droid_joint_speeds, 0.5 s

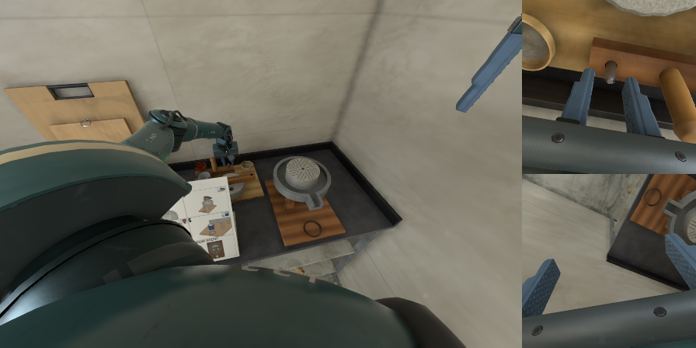R joints 141 19 -110 83 -43 97 -122, 411 -67 572, 0 0 -100, 0 100 0, 110. L joints 70 54 -110 40 -77 49 -141, 501 602 74, 13 16 -98, -79 62 0, 30. Torso joints 485. Base. Head 39 45. Camera 92 52 656, 55 45 -71, 63 -77 0

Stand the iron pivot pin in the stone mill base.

[0.00, 0.00, 0.00, 0.00, 0.00, 0.00, 0.00, 0.00, -0.10, -0.09, 0.05, -0.17, 0.07, -0.03, -0.09, 0.72, 0.000, 0.000, 0.000, 0.000, 0.00, 0.00]
